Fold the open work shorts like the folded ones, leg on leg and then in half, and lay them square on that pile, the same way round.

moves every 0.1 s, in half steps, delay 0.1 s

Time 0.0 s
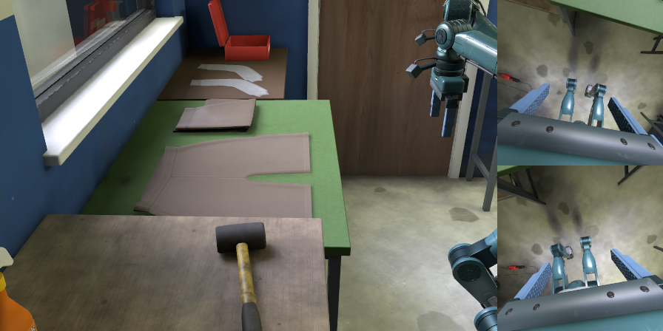C527 R634628599501600500508500600110e662585668 L610627540500600500508500600110e640584472

hold
B502500500
B509499500
B518497500
B528495500
B537494500
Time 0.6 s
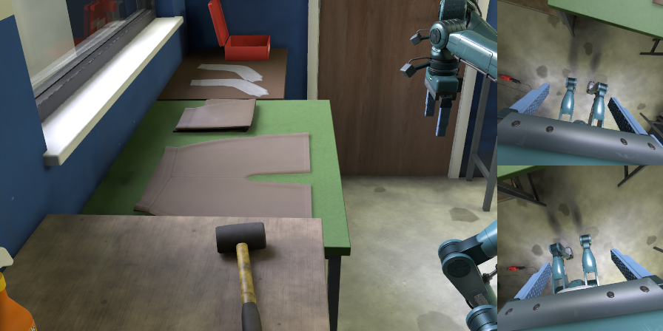C527 R629628600500600500508500600110e659585668 L605627541500600500508500600110e636584473

B544493501
B551492501
B557491501
B562491500
B566490500
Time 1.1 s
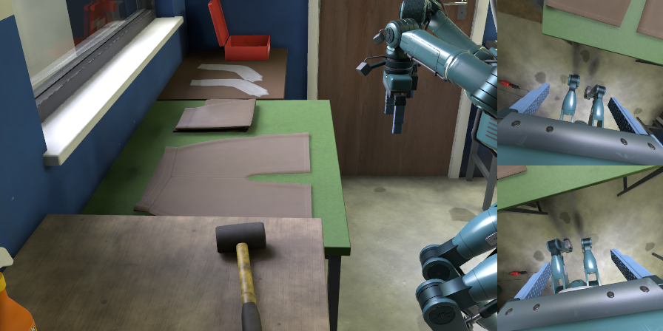C527 R603628607500600500507500600110e635585674 L579627547500600499508501600110e613584479

B569490500
B571489501
B571489501
B570489501
B568490500
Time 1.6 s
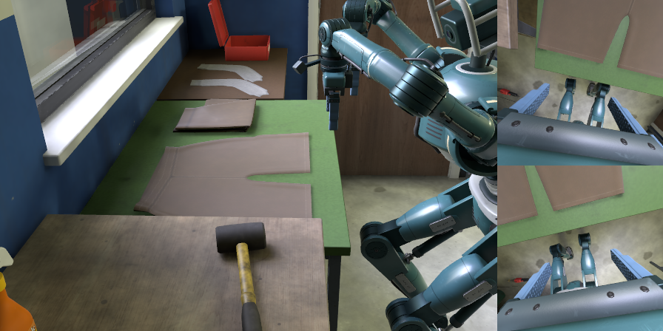C527 R567628615501600500507500600110e598585683 L543627555500600499508501600110e577584487

B564490500
B560491501
B554491501
B548492500
B540494500
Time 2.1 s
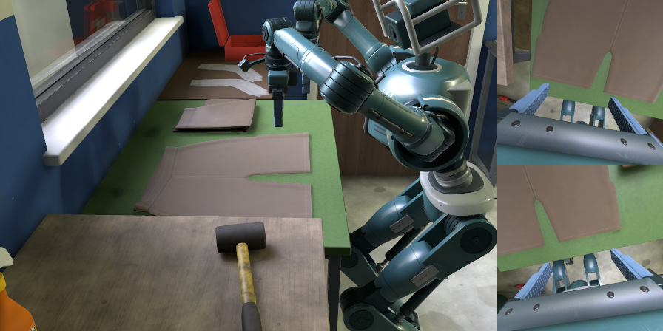C527 R535628622501600500507500600110e565585690 L511627563500600499507500600110e545584495

B532495500
B523497501
B514498500
B506499500
hold
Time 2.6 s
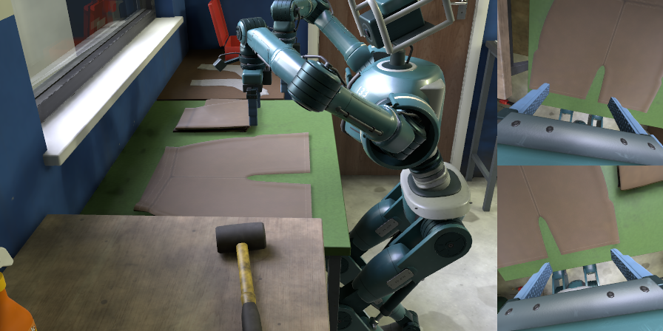C527 R522628625501600500507500600110e550585694 L498627566500600499507501600110e529584498

hold
hold
hold
hold
B499500503
B498500512
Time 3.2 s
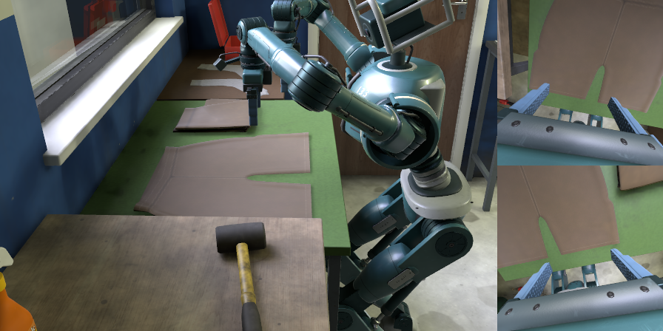C527 R522628625501600500507500600110e550585694 L498627566500600499507501600110e529584499

B497500524
B495500536
B493501546
B492501556
B491501564
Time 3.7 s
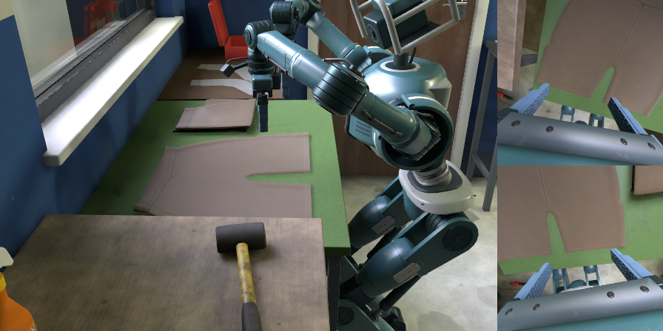C527 R521628616501600500495500600110e542585688 L504627553500600499495501600110e540584492

B490500571
B489500576
B489500580
B489500581
B489500579
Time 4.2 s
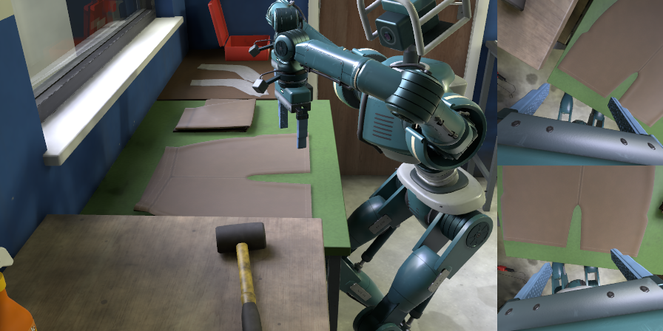C527 R521628592500600501468500595110e523585669 L523627528500600500469500595110e573584479

B489501576
B490501571
B491501566
B492500558
B493500548
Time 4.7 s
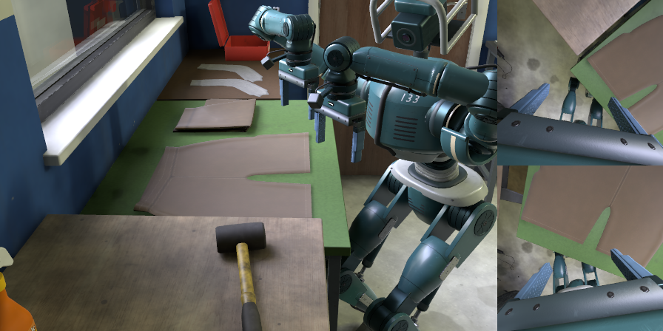C527 R528628571500600501444500583110e509585644 L546627509500600500445500583110e609584475

B494500537
B496500526
B498500515
hold
hold
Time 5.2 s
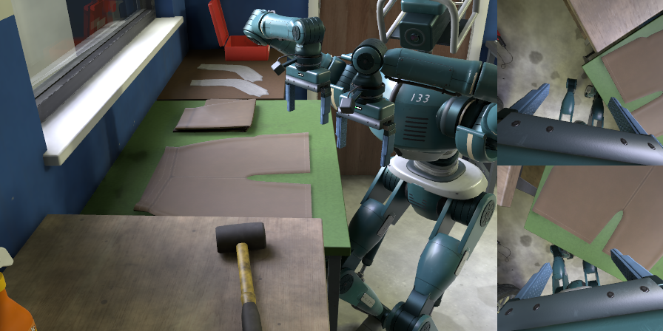C527 R533628563500600501436500577110e505585632 L557627504500600500436500577110e625584476

hold
hold
hold
R482508499498504502497 L494508503500504500496
R461516498499508504500 L487514508500510500491
R447522498499510506497 L481520511500512500500
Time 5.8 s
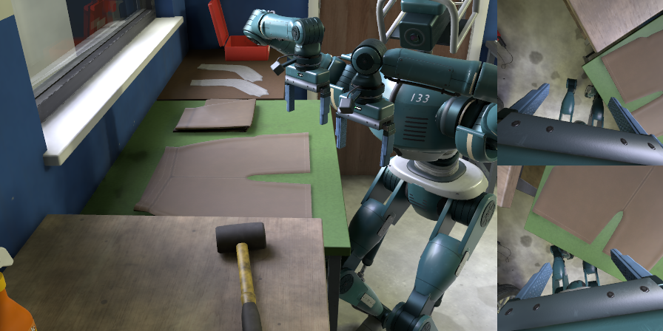C527 R531628563500600500437500578107e505586632 L556628504500600500437500578107e625584476

R443524496497510509494 L480520513500514500496
R439526495498512510500 L478522515500516500500
R433530496498514510496 L474524516500518500495
R425532497498514510500e494516513 L472528516500518500500
R420532496498514510497e494514511 L472528518500518502496
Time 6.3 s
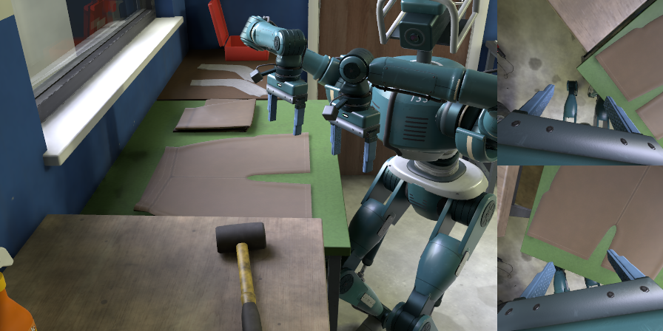C527 R516635562492600499446497584097e502591635 L551633507501600499448501586092e618586477

R418534494496516511500e491518507 L472530518500518502500
R416536494496518511497e491520505 L472530516500520500495
R412538495496518513500 L472532516502520500500
R410538495496518515497 L472532516502520500496
R408538494496518515500 L472534516500520500500
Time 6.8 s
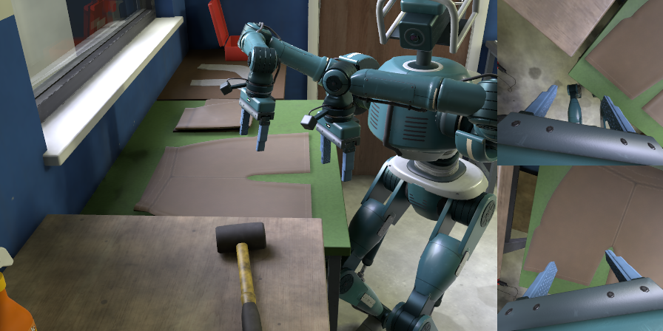C527 R494644560483598497459495591091e500596637 L543641512500600500464500593083e610590479

R408538494496518513497 L472534516500520500496
R408538494496518513500 L473534512500518502500
R408538494496518513497 L475534512500518502495e477512509
R410538493496518513500 L479536509500516500500
R410538493496518513496e492514477 L481536509500514500500
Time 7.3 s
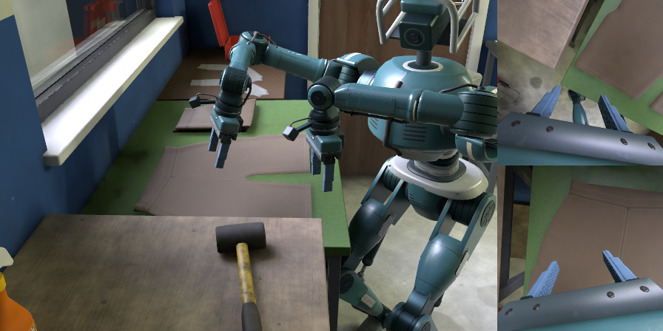C527 R470655558471596498475495597082e497602634 L536651515500600500481500598070e602595481

R412536493496516513500 L482538505500514500500
R414536495496516513497 L482540505500514502497
R418536494496516513500 L482544505500512502500
R422534493496516513497 L484546504500512500500
R426530493496514513500 L486548504500512500500
